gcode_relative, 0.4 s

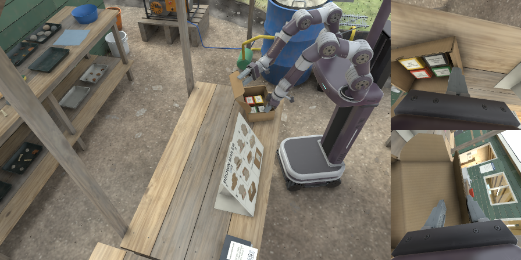R 607 -28 211, 83 50 -23, 26 1 96, 50. L 475 116 92, 32 -13 -94, 38 93 0, 0. Base. Camera 874 1232 1288, 2 -65 -76, -99 7 -8

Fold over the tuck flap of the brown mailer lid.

T1 G91 G1 X-5.5 Y-0.7 Z-9.4 A0.2 B0.2 C-0.3 S42.5
T2 G91 G1 X0.0 Y0.0 Z0.0 A0.0 B0.0 C0.0 S0.1
